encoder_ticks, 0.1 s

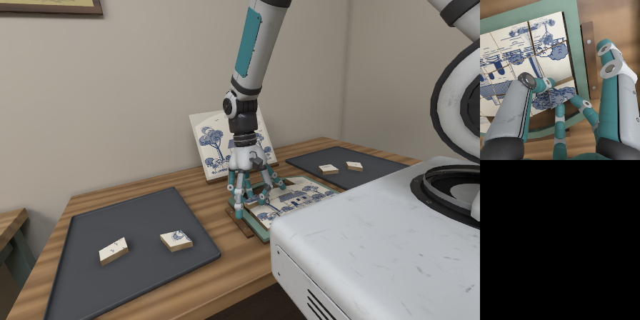R joints -9 28 119 3 41 -16, 472 73 33, -15 1 -99, 91 39 -13, 37, tips 0 -27 146, 90 -29 145, 15 21 146, -16 21 146, -99 -32 140. Torso joints 692. Base. Camera -8 317 341, 86 -38 -34, -43 -90 -9
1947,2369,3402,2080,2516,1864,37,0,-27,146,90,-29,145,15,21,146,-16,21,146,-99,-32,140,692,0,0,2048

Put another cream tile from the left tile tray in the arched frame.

1947,2369,3402,2080,2516,1864,36,0,-27,146,89,-29,145,15,21,146,-15,22,146,-100,-32,140,692,0,0,2048
